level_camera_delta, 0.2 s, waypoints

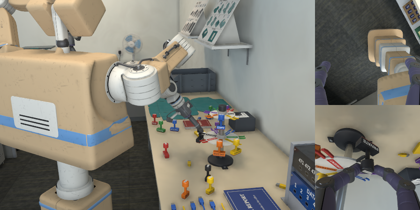R 171 495 1246, 60 79 11, -18 0 98, 18, tips 0 -18 146, 0 16 146. L -386 222 1283, 0 100 0, 86 0 -50, 126, tips 0 75 146, 0 -74 147. Base. Camera 635, -1 29 96, 100 3 0

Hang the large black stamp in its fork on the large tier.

R511506494500500500486t500508497i500489496 L500500500 B500500500
